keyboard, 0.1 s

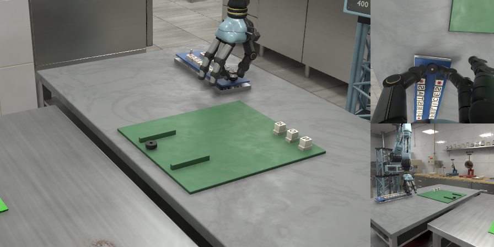R 162 642 1754, 0 100 0, -86 -1 -51, 27, tips 0 -26 175, 30 94 176, 0 24 178, -30 95 176. Camera 702, 1 42 91, 100 -2 0

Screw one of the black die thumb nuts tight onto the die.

> s1 q11
